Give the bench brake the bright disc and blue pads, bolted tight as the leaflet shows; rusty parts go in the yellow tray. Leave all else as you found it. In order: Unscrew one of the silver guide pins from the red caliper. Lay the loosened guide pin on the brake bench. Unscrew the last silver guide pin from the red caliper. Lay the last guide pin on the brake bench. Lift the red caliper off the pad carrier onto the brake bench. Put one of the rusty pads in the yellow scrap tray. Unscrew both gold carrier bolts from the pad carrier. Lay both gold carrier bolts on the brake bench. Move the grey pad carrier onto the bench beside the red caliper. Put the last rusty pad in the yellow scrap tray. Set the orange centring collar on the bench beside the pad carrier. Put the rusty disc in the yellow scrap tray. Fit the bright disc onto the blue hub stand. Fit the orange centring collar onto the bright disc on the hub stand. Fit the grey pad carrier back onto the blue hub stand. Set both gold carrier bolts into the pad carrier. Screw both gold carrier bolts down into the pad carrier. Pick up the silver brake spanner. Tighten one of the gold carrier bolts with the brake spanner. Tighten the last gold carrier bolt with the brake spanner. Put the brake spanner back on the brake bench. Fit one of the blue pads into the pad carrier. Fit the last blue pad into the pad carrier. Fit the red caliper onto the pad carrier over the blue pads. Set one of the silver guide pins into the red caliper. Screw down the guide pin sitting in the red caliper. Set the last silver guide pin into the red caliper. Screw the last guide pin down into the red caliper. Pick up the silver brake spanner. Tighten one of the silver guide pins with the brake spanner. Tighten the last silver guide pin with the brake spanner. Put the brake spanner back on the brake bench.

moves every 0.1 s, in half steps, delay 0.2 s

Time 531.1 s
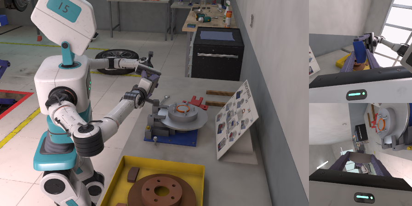C528 R497644570532518593462592495085e447632437 L495644571512500401409461489043e430659685

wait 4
L498498501
hold
L500498500500500500500
R502500499501500502500
hold
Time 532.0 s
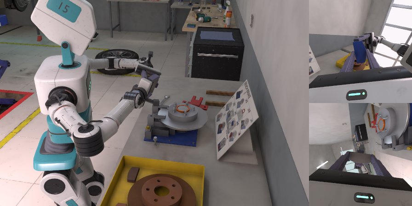C528 R497644570532518593462592495085e447632437 L495643571512500401409461488043e430659685

R500502500500500500525
hold
R499500498 L498498501
hold
